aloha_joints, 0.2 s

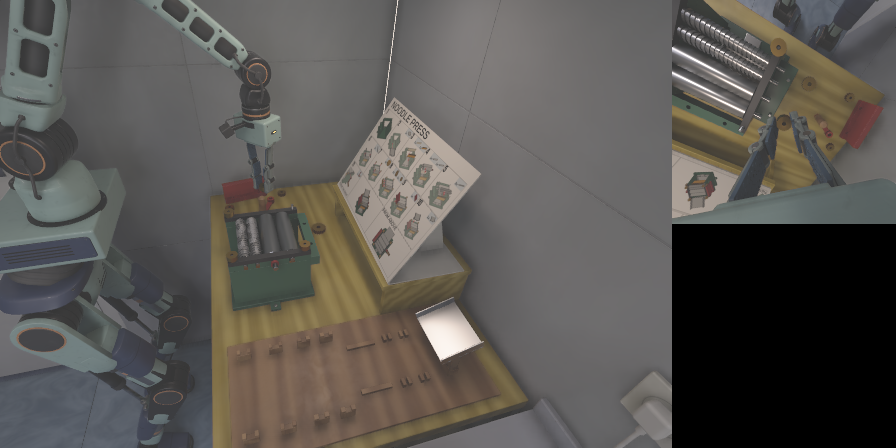R joints 9 20 16 113 -7 48 148, 460 40 199, 0 0 -100, -68 73 0, 23. Torso joints 388. Base. Camera 403 -780 700, 24 75 -62, 96 -28 4
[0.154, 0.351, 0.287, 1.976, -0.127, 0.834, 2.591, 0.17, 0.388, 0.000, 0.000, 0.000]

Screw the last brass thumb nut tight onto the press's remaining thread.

[0.119, 0.366, 0.204, 1.908, -0.090, 0.877, 2.840, 0.08, 0.388, 0.000, 0.000, 0.000]
